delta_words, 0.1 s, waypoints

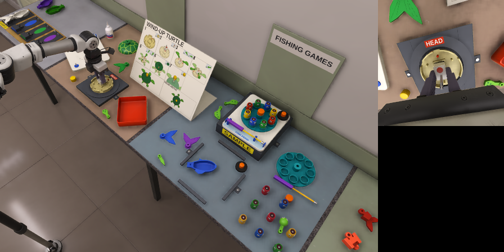R -412 982 992, -1 100 0, 74 0 -68, 25. Base. Camera 1036, 1 81 59, 100 -1 0

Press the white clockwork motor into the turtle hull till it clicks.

R right 1 down 11 tipaway 0 close 25 B501500500
